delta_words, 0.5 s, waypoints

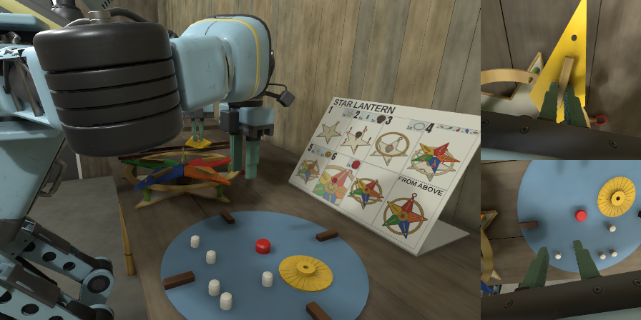R 11 184 529, 0 100 -1, 57 -1 -82, 38. L -146 239 1012, 0 100 0, 97 0 25, 11. Base. Camera 338, 1 30 95, 100 -3 0

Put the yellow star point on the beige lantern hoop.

R left 1 tipaway 0 L left 30 down 2 near 94 cw 4 close 11 B500500500
